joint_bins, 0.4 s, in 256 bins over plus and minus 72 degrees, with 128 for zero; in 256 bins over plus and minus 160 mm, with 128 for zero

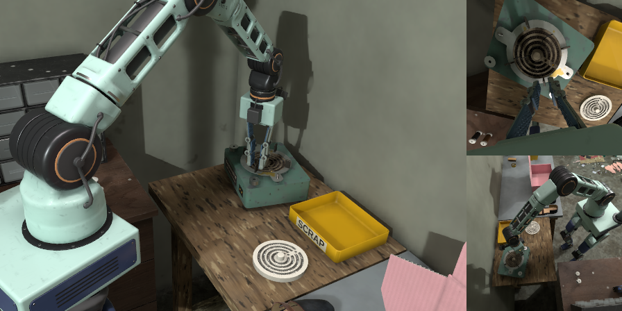R joints 0 49 3 83 -3 48 -8, 607 17 126, 0 0 -100, 21 -98 0, 22. Torso joints 428. Base. Camera -310 -622 792, 68 53 -51, 64 -77 5

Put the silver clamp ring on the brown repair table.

128 131 128 128 128 126 128 33 128 128 128 128
